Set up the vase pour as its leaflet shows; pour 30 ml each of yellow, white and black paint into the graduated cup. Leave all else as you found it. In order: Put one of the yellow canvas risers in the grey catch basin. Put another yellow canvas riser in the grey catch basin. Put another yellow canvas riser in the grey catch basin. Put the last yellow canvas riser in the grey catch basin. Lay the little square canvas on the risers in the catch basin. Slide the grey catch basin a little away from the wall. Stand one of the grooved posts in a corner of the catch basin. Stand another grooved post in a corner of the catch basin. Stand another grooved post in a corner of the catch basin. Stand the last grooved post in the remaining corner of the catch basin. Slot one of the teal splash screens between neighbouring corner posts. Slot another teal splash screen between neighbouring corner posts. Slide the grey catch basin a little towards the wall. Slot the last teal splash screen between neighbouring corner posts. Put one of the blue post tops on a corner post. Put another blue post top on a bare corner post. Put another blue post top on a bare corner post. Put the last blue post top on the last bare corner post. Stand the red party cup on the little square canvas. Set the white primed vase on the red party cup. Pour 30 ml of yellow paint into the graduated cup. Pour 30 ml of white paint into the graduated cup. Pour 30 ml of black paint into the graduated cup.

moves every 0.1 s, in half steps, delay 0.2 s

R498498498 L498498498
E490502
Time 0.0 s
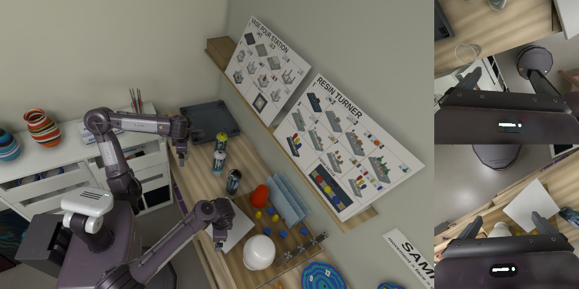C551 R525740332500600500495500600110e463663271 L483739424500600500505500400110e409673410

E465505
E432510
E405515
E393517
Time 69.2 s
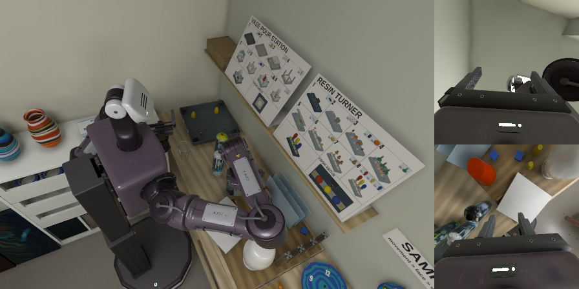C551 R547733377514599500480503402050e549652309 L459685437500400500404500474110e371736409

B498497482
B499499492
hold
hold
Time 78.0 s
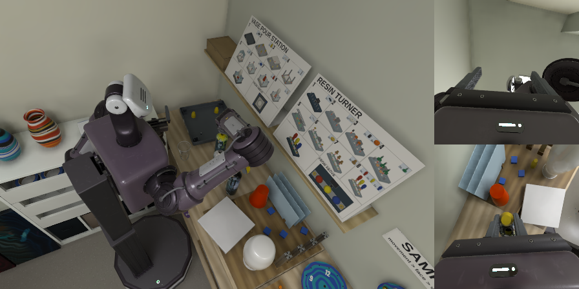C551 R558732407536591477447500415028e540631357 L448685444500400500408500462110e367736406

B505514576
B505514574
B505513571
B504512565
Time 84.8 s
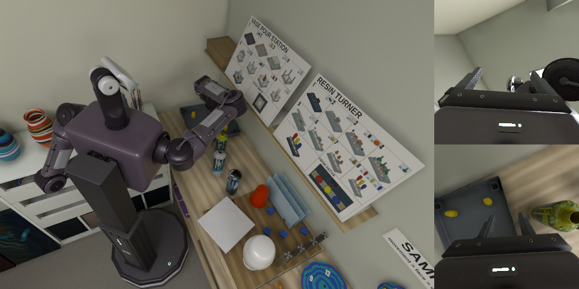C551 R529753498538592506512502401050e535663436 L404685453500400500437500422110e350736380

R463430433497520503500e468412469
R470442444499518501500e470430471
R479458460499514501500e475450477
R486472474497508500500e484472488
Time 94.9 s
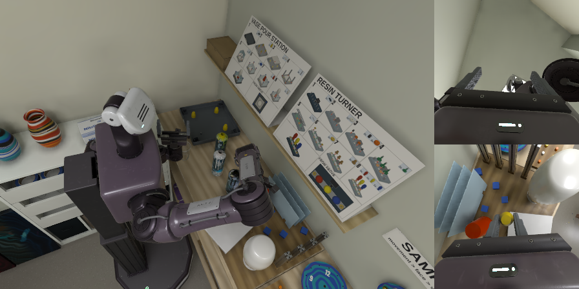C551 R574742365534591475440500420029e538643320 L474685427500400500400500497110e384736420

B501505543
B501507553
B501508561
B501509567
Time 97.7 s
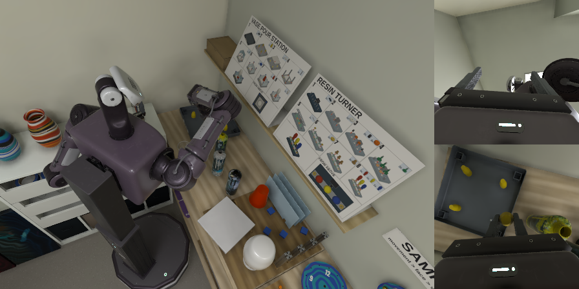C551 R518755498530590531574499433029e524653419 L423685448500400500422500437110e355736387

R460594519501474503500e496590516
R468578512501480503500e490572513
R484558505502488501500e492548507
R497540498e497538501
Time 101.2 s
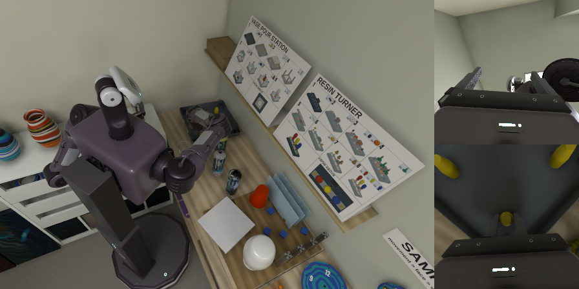C551 R504792508517591538591500459029e522687426 L423685448500400500422500437110e355736387

hold
R501498498
hold
hold
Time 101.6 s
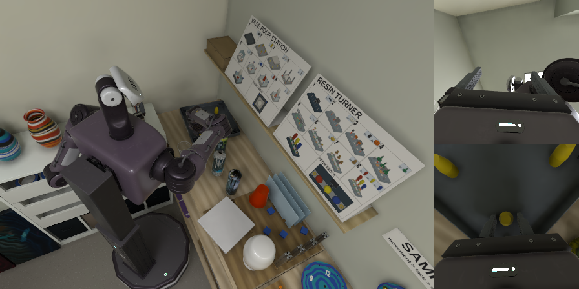C551 R504793508517591538591500459046e522687426 L423685448500400500422500437110e355736387

hold
R499474497
R500450496502500501500
R498430483509504505500
R493422464516510509480
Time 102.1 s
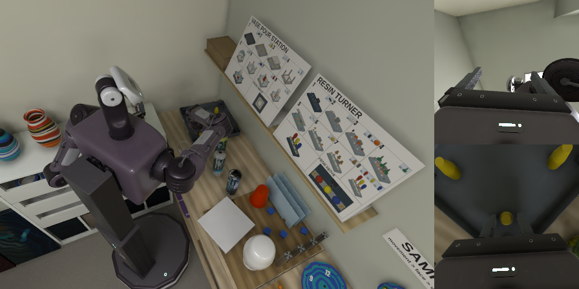C551 R504789508517591538591500459046e522686426 L423685448500400500422500437110e355736387

R488418440528516516500e592478435
R483416424537520523500
R484414418542522528500
R482418418539520529500
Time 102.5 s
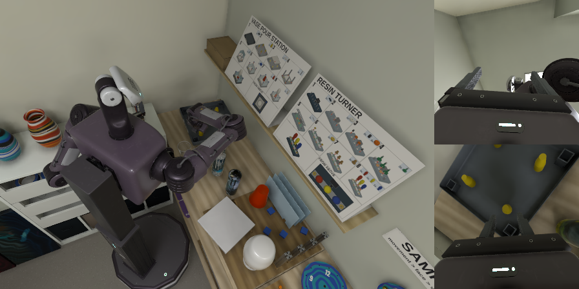C551 R502772498513585551586516452046e536678417 L422685448500400500422500437110e355736387

R482428426534516526500
R486440439528514523500
R490458457521510516500
R492474473512506511500
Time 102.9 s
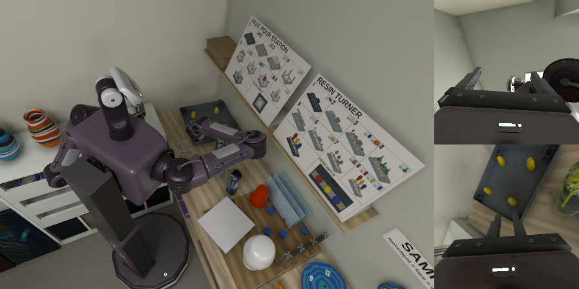C551 R498755481506569572573546450026e554676396 L423685447500400500422500437110e355737387

R494486485506502506500
hold
hold
hold
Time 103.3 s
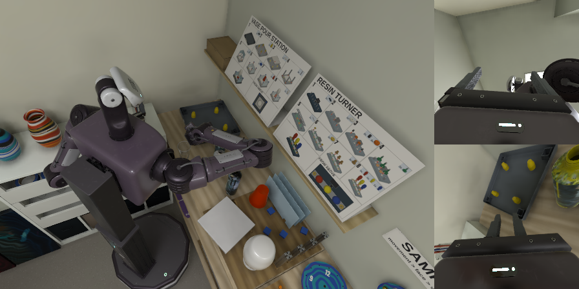C551 R497749476504563577567555451026e558676386 L423685447500400500422500437110e355737387

R498500499
hold
R498502499e499494506
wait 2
R498500499
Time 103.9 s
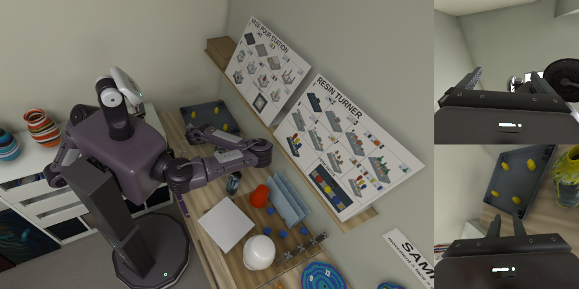C551 R497750476504564577568555451026e558676386 L423685447500400500422500437110e355737387

hold
hold
B497500495
B492499484
B486499473
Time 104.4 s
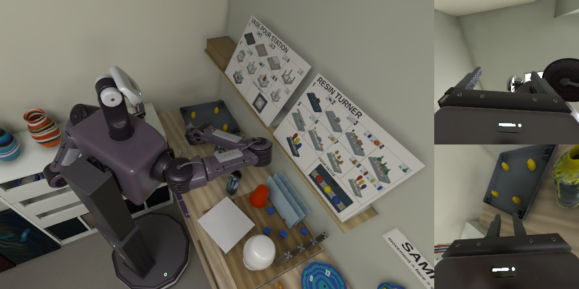C551 R497750477504563577568555451026e558676387 L423685447500400500422500437110e355736387

B481499462
R497496492502500501500 B476499453
B472499444
B468499437
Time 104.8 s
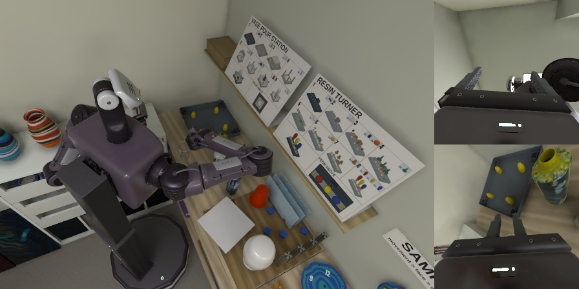C551 R502750467510564577564555446026e556676372 L426685443500400500418500443110e354736388

B465500432
R498498499 B463500428
B462500424
B461499423
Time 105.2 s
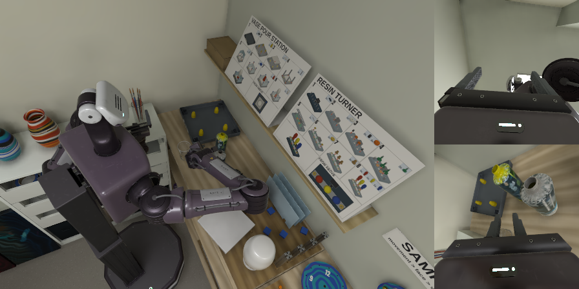C551 R511750439524563574552556435026e546676337 L432685431500400500409500460110e350736391

B461499424
B463500426
B465500430
B468500435
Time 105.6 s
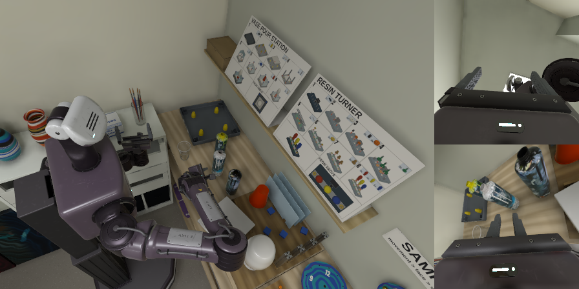C551 R514750405540563566535556425026e524676296 L435685415500400500402500482110e347736395

B471499442
B475499450
B479499460
B484499470
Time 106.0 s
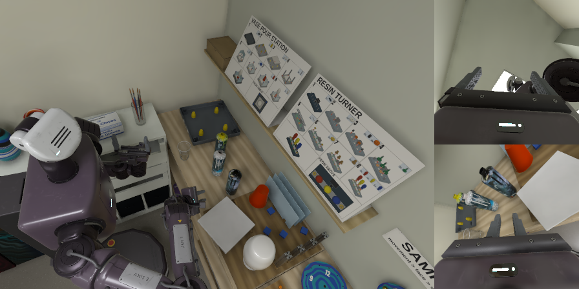C551 R511750375553563557520556419026e499676267 L435685401500400500400500503110e345737399

B490499480
B496500491
hold
hold
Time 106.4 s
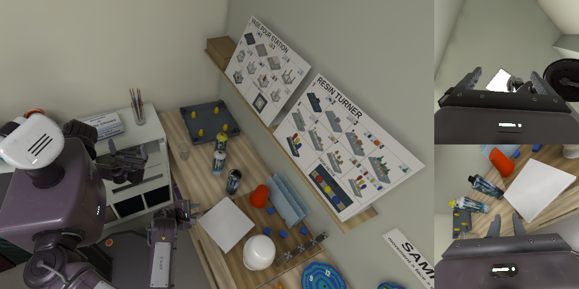C551 R506750361558563551511556418026e484676255 L434685394500400500401500512110e345737401

hold
hold
hold
hold
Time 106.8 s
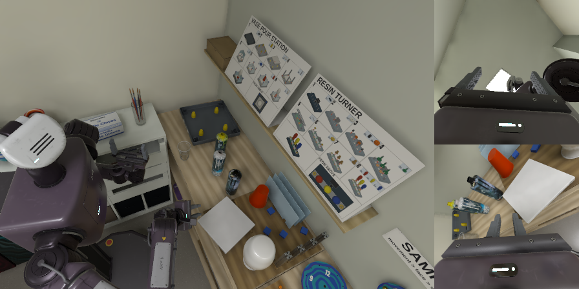C551 R507750361558563551511556418026e484676255 L435685395500400500401500513110e345737402

hold
hold
R505506494509496503500
R512512486521492506500
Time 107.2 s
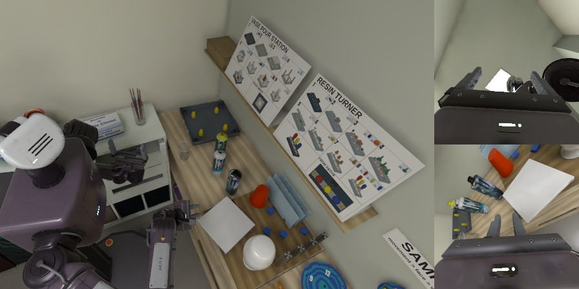C551 R507750361559563551511556418026e484676254 L434685394500400500401500513110e344736402

R525518473532488509500
R535528464543486510500e444548421 Le502502501
R542546452551492510500e445570435
R543564443554500506500e460574464
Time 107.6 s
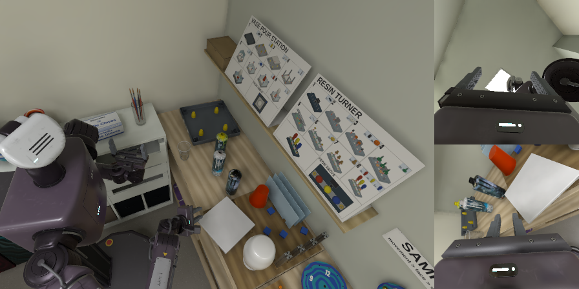C551 R510753358552558562512567427026e478679244 L434685395500400500401500513110e344736402

R543576441552508505500
R536582441548512506500 L497500503
R527584444546514507500
R515584447546516507500
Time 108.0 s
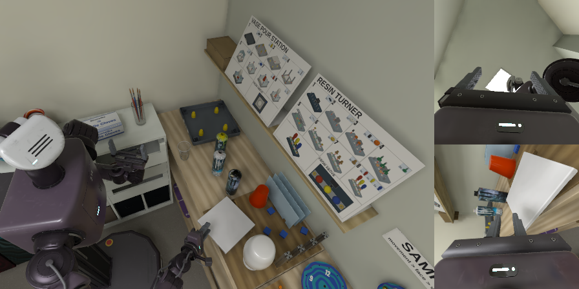C551 R520766347549533581508590458026e469694236 L435685394500400500401500513110e344737402

R493568464543516504500
R476550484536512502500
R487526506521508502500
R505508517
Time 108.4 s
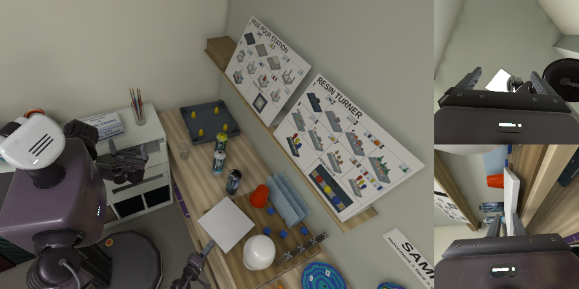C551 R523784335557508582501600490026e465716243 L435685394500400500401500513110e344736402

R509498516
R502500508500500500500
hold
R498498499
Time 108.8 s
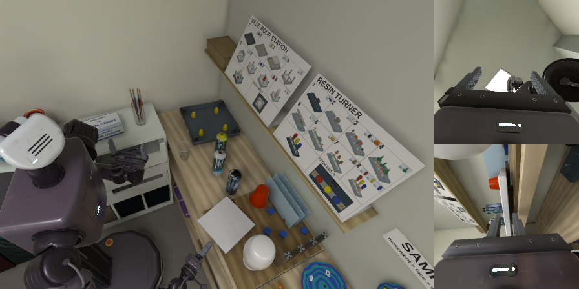C551 R522787337559500580500600500026e463724248 L434685395500400500401500513110e344736402

hold
hold
hold
R498496501
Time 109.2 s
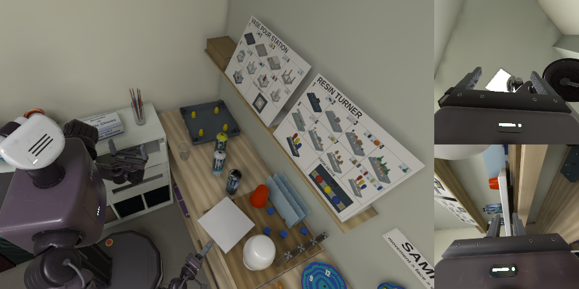C551 R523787337559500580500600500026e463724248 L434685394500400500401500513110e344736402

R498496501
hold
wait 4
R506498513
R516496524e513504523
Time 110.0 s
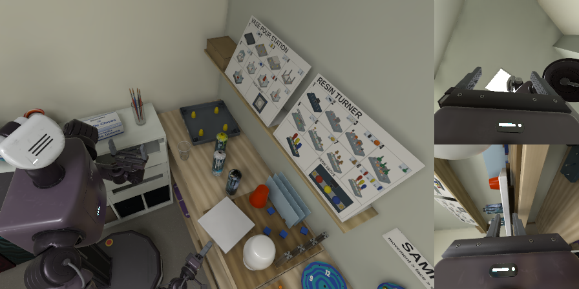C551 R523787337559500580500600500026e463724248 L434685394500400500401500513110e344736402

R519496528
R516498526
R513498523
R512498519
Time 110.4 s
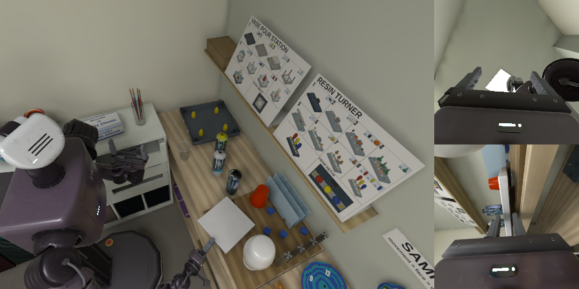C551 R526787342559500580500600500026e465724251 L435685394500400500401500513110e344736402

R508498512
hold
hold
R498498499499500498474
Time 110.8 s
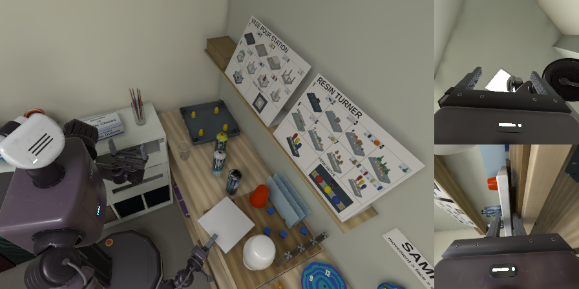C551 R529787346559500580500600500026e466725254 L434685394500400500401500513110e344736402

hold
hold
hold
hold
hold
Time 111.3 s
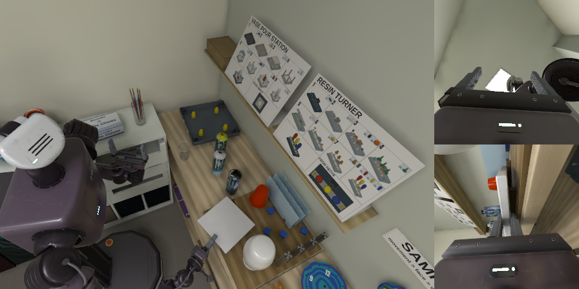C551 R529787346559500580500600500015e466725254 L434685394500400500401500513110e344736402

hold
hold
R496482501
R496464501
R496450499500502500500
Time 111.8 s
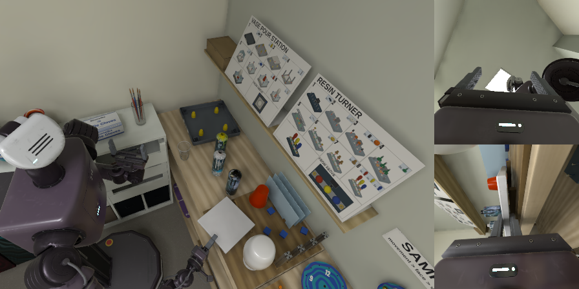C551 R529787346559500580500600499014e466725254 L434685394500400500401500513110e344736402

R491438497502504499500
R484416495502508499500e506450456
R479396494500510500500e501440449
R477384492500510500500e489438445
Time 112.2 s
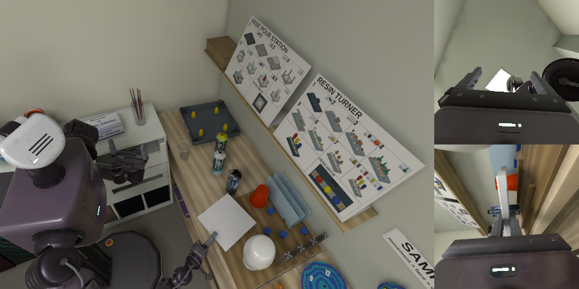C551 R527775345562501579499600499014e467718248 L435685394500400500401500513110e344736402

R474380491500512500500e482442447
R479380487500516500500e479446452
R490380480501520502500e475452458
R508386466501528502500e474460464
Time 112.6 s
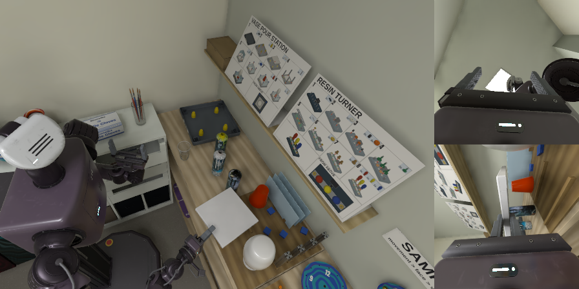C551 R523750343569503572498600498014e465705235 L434685394500400500401500513110e344736402

R530400447498540501500e482470476
R554430431496548501500e498484494
R574460421497554503500
R588476419497556503500
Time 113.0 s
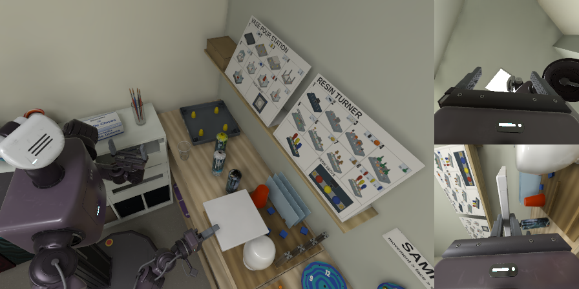C551 R527727333585506552495600497014e460695227 L434685394500400500401500513110e344736402

R591478420497552505500
R581472436502540506500
R566466455504528505500
R546470471505518503500
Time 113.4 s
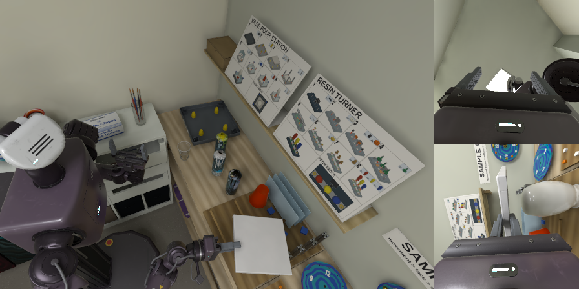C551 R546722315598511514489599497014e463695230 L435685394500400500401500513110e344736402

R528476483504510501500
R513486494
hold
hold
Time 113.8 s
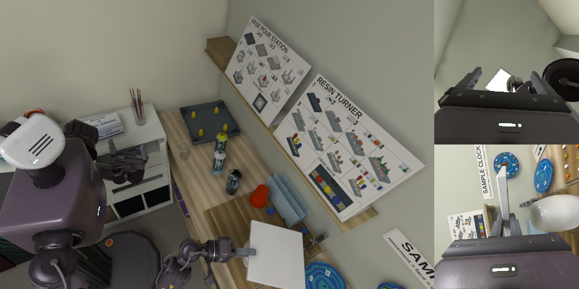C551 R556716309599514502486599502014e464694230 L434685394500400500401500513110e344736402

hold
hold
hold
R497496503
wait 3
B500500502
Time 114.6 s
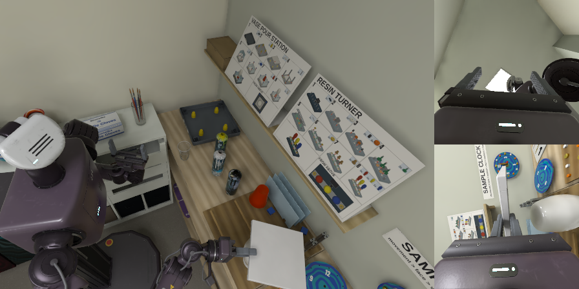C551 R556716309599514503486599502014e464693230 L435685394500400500401500513110e344736402

B500501508
B501503516
B501505525
R498498507 B502506534
B502507542
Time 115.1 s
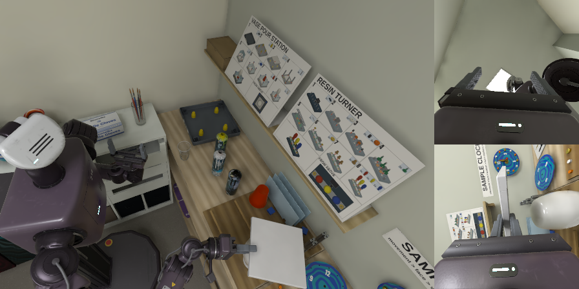C551 R557716314599514505486599502014e467693233 L433685395500400500401500510110e343736402

B502508548
B502510554
B502511561
B502512567
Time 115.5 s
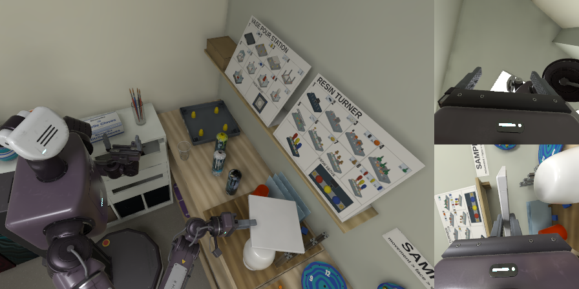C551 R559716339598514517486599500014e479694247 L426685405500400500400500498110e335736399

R496496502 B502512571
B502513574
B503513577
B503514579
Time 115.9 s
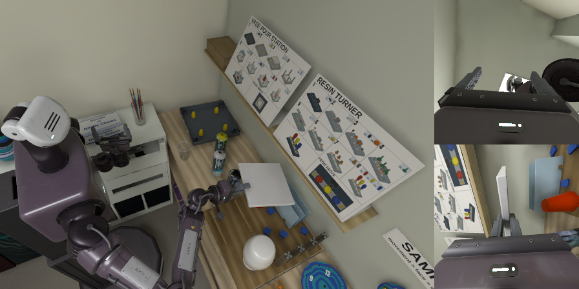C551 R554716379592514537486599497014e496694273 L411685416500400500403500478110e324736392

B502514580
B502514580
B503514580
B503514578
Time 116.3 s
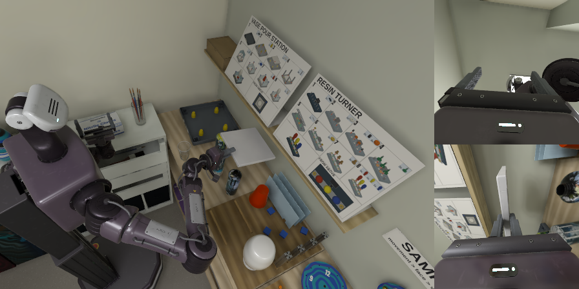C551 R539716424580514558487599494014e508694307 L391685426500400500411500455110e312736381

B502513574
B502512570
B502511567
B502510562
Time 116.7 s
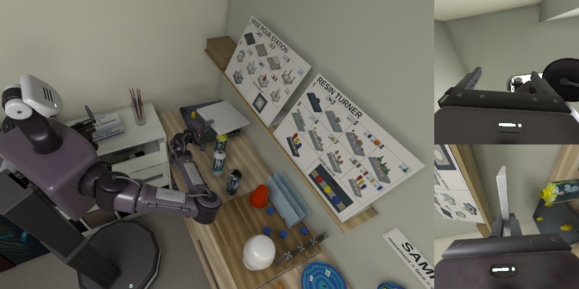C551 R514716464564514575489599491014e511694343 L369685430500400500424500435110e303736368

B502510555
B502509548
B502507541
B501505534
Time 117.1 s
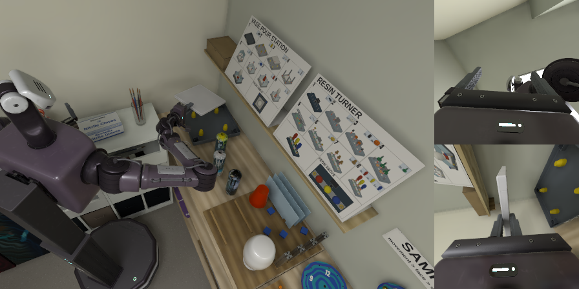C551 R487716491549514586491599489014e508694371 L352685430500400500438500421110e299736356

B501504525
B501503517
B501502508
hold
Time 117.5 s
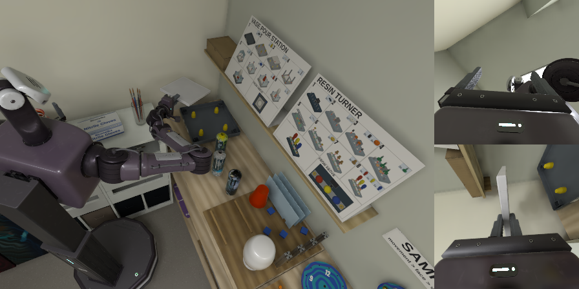C551 R470716503539514591492599488014e503694387 L342685428500400500447500415110e297736349

hold
hold
hold
hold
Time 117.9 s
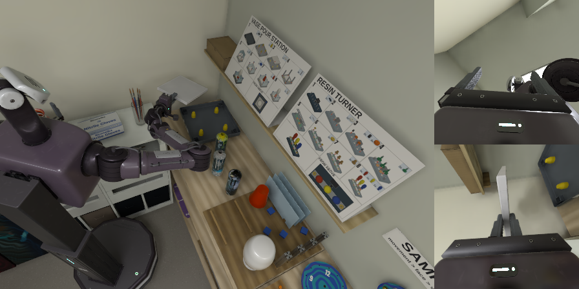C551 R467716505538514592493599488014e503694389 L341685428500400500448500414110e297736349

R499500498
R510516505500506500500
R523534514498514501500
R539558524498524501500
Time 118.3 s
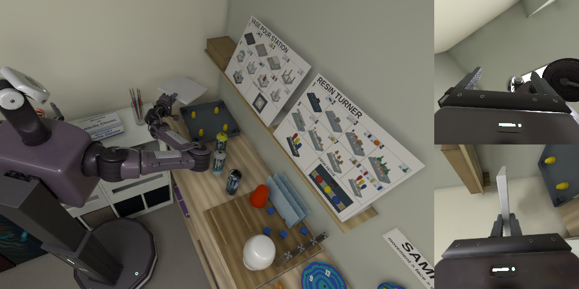C551 R468716505538514592493599488014e503694389 L341685428500400500448500414110e297736349

R550578531497530503500
R557586535497534503500
R560588536497536503500
R558590534498536504500
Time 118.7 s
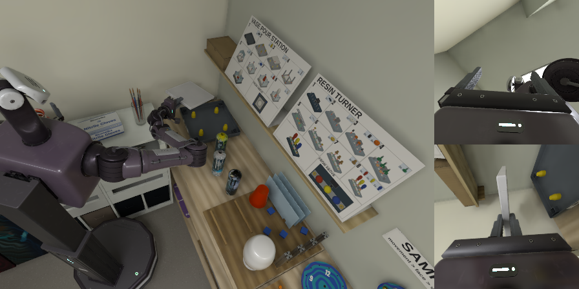C551 R476729510552517584489599487014e498699398 L341685428500400500448500414110e297736349

R559588531497534505500
R555584530497532505500
R549578526498530504500
R537566518498524501500
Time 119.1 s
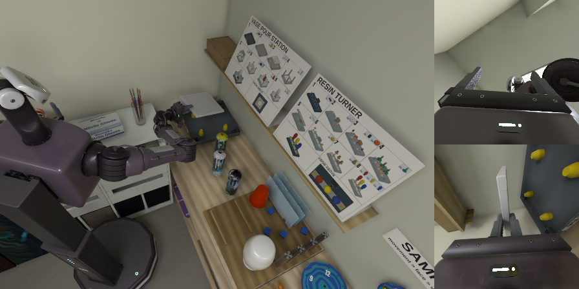C551 R490749519572521566482598489014e486710409 L341685428500400500448500414110e297736349

R523552512498516501500
R512540505
R504528499
R499514496
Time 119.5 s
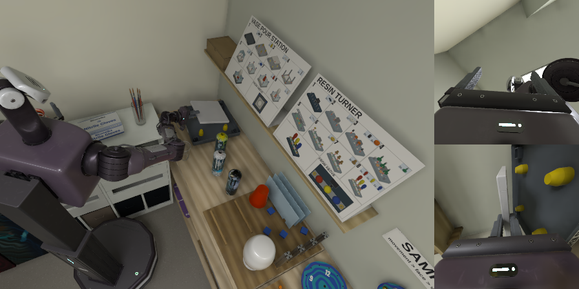C551 R499765524583523551478597491014e473719416 L341685428500400500448500414110e297736349

R497502497
hold
hold
hold
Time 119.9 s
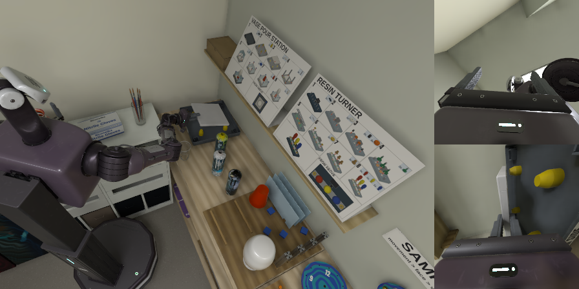C551 R499769524583524551478597491014e470721417 L341685428500400500448500414110e297736348

hold
R502494499
hold
R500496497
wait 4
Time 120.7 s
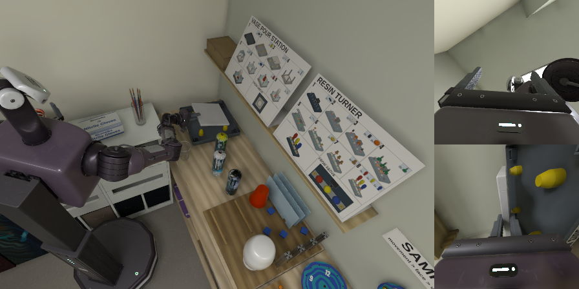C551 R500769524583524551478597491014e470721417 L341685428500400500448500414110e297736349

hold
R499502498502502499500
R499508498
R497508497500502500500
R497506497498502501520
R499504498
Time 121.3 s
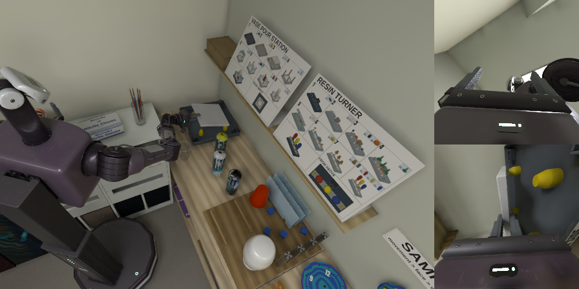C551 R500770524583524550478597491014e469721417 L341685428500400500448500414110e297736349

hold
hold
hold
hold
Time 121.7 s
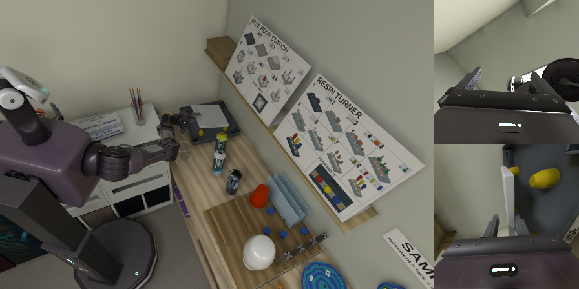C551 R499772524583524549477597491034e468722418 L341685428500400500448500414110e297736349

R499496496
hold
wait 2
R499506498498500504500
R499514498496500511500
